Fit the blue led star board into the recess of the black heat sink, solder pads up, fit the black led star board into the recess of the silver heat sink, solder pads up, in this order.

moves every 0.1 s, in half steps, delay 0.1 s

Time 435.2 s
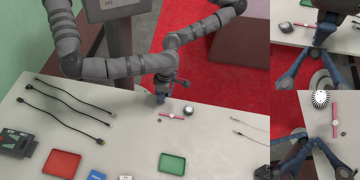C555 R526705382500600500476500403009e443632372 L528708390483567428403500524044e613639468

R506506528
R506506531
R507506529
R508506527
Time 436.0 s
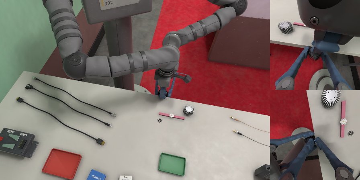C555 R528705389500600500476500403009e446633374 L528708390483567428403500524044e613639468

R500504504
hold
hold
hold
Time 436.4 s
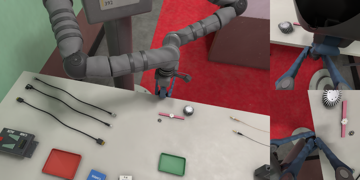C555 R528705389500600500476500403009e446633374 L528708390483567428403500524044e613639468

hold
L500496500501500503500
L500492500
hold
R500506500
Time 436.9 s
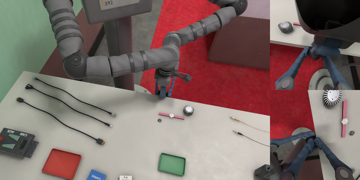C555 R528705389500600500476500403009e446633374 L528708390482567428403500524044e613639468

R498506499
hold
L501496498
hold
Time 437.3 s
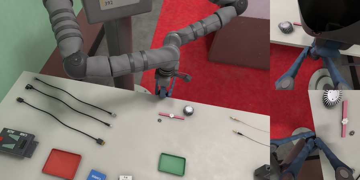C555 R528705389500600500476500403009e446633374 L528708390482567428403499524044e613638468

hold
R500506504
R500504509
R501504514
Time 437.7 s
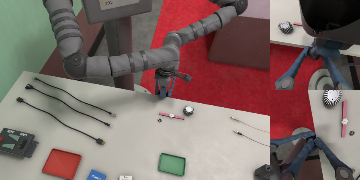C555 R528705389500600500476500403009e446633374 L528707390482567428403499524044e613638468

R502506517
R502506517
R502504517
R502504517
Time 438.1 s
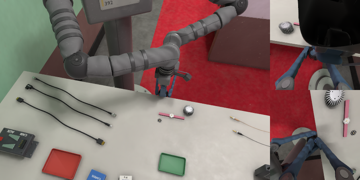C555 R528705391500600500476500403009e447633374 L528707390482567428403499524044e613638469

R503504520
R504504518
R503504515
R501506512
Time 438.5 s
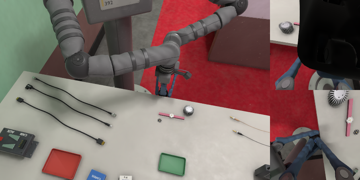C555 R529705394500600500476500403009e448634374 L528708390482567428403499524044e613638468

hold
hold
hold
hold
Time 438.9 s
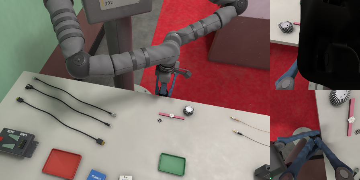C555 R529705394500600500476500403009e448634375 L528708391482567428403499524044e613638469

R499490502
R497480501500500500521
R497466496
R498460487
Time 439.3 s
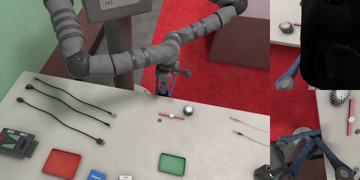C555 R529704395500600500476500403009e448633374 L528707390482567428403499524044e613638469

R498460483
R496468482
R498478487
hold
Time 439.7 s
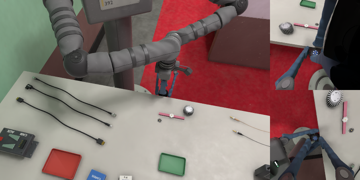C555 R528699393500600499476500403030e447630373 L528707390482567428403499524044e613638469

hold
hold
hold
R501510503501500498479
R503520506
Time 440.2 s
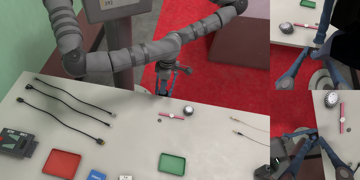C555 R528697392500600500476500403030e447629372 L528707390482567428403499524044e613638469

R504532509
R503536511
R503534508
R502526505500500500500
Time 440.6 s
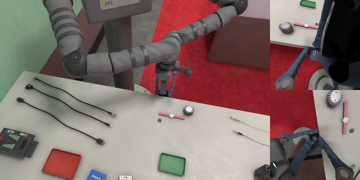C555 R528701393501600500476500403017e447631373 L528707390482567428403499524044e613638469

hold
hold
hold
R500502500
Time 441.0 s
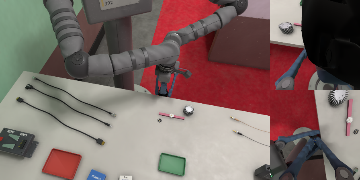C555 R529704394501600500476500403009e447633374 L528707390482567428403499524044e613638469

hold
hold
hold
R500502500
R500504500
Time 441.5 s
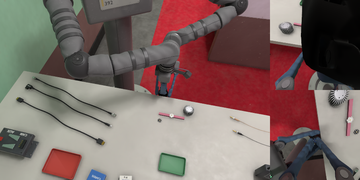C555 R529704394501600500476500403009e447633374 L528707390482567428403499524044e613638469

R500506500
R501508503
R502508505
R503506506
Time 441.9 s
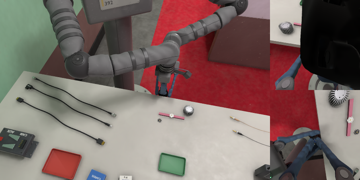C555 R529705394501600500476500403009e447633374 L528707390482567428403499524044e613638469

R504504505
hold
hold
R502502501
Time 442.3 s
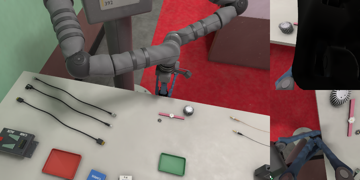C555 R529705395501600500476500403009e448633374 L528707390482567428403499524044e613638468

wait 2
R500490500
R499478497500500500521
R497466492
R496458486
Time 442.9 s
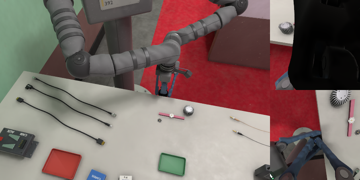C555 R529704395501600500476500403009e448633374 L528707390482567428403499524044e613638469

R495460484
R497466485
R498478490
R499488493
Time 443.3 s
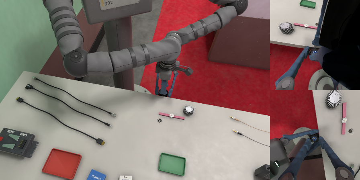C555 R529698393501600500476500403030e447629373 L528707390482567428403499524044e613638469

hold
hold
hold
hold
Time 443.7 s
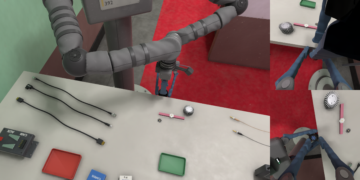C555 R529697392501600500476500403030e447628372 L528707390482567428403499524044e613638469

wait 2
R494488499500492500479
R484474496500482500500 L500498500
R468454492500470500500 L500486504
R454444489500460500500 L501470507
R440442484500452500500 L503448508
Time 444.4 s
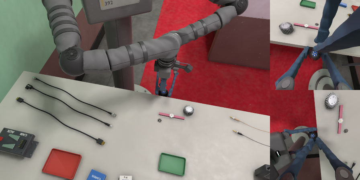C555 R526693391501600500485500401008e445625371 L528706390482567428403499524044e613638469

R431448482502450501500 L502430501
R423458480501448503500e427458475 L498426470e507462474
R417468477501448503500 L496436435e498464449
R414476475501448503500 L494458400e486470425
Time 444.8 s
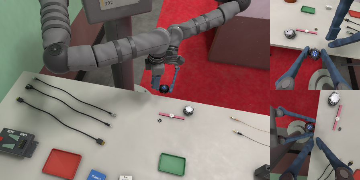C555 R516685388501600500511500401008e436617366 L528697389482567428403499524044e615634469

R413480472502448501500 L494476379e477478415
R412482474502448501500 L492488369e470484412
R413482472500448500500 L489494366498502499500e464486413
R410482473499448502500 L490498364e462486414
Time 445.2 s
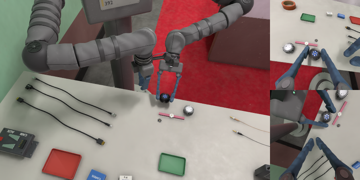C555 R503682384501600500538500408008e423612364 L527693372482567428403499524044e612630457

R413482472499448502500 L490498364e456486416
R412482474501450503500 L492498365e453484417
R412482474502450501500 L492498365
R410482473502450501500 L492496365
